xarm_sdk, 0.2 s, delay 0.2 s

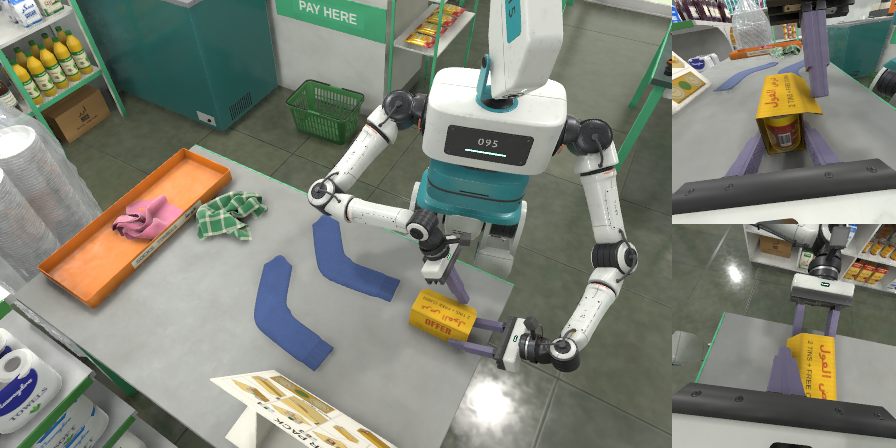R 407 23 80, 15 53 -84, 97 -22 3, 0. L 475 29 21, -20 -89 -40, -98 22 0, 61. Base. Camera 1120 -69 1172, -61 -21 -76, -29 96 -4
right.set_servo_cartesian([407.5, 22.5, 80.4, 177.9, -33.1, 78.2])
right.set_gripper_position(0)
left.set_servo_cartesian([474.9, 29.2, 21.4, -179.9, -66.2, -102.8])
left.set_gripper_position(406)
base.move(0.0, 0.0, 0.0)

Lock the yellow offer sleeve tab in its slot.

right.set_servo_cartesian([420.0, 18.8, 68.1, 173.4, -32.5, 80.4])
left.set_servo_cartesian([474.5, 29.1, 21.1, -180.2, -66.3, -102.8])
left.set_gripper_position(343)
base.move(-0.1, 0.0, 0.0)
